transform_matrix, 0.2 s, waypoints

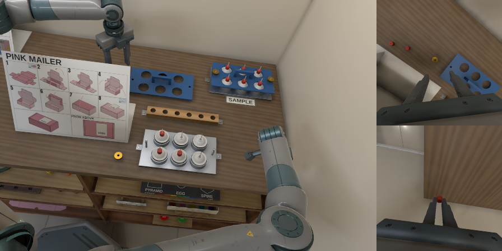R 755 -550 59, 27 -42 -87, 85 52 1, 16. L 732 202 132, 0 0 -100, 97 -26 0, 67. Base. Camera 171 -388 950, 50 22 -84, 55 -83 12
right matrix: -0.448 0.854 0.265 0.755 0.741 0.521 -0.424 -0.550 -0.500 0.006 -0.866 0.059; gripper: 0.016
left matrix: 0.262 0.965 -0.002 0.732 0.965 -0.262 0.002 0.202 0.002 -0.002 -1.000 0.132; gripper: 0.067
base: 0.000 0.000 0.000

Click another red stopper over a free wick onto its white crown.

right matrix: -0.491 0.825 0.280 0.726 0.715 0.565 -0.412 -0.488 -0.498 -0.002 -0.867 0.089; gripper: 0.000
left matrix: 0.262 0.965 -0.001 0.732 0.965 -0.262 0.002 0.202 0.002 -0.001 -1.000 0.132
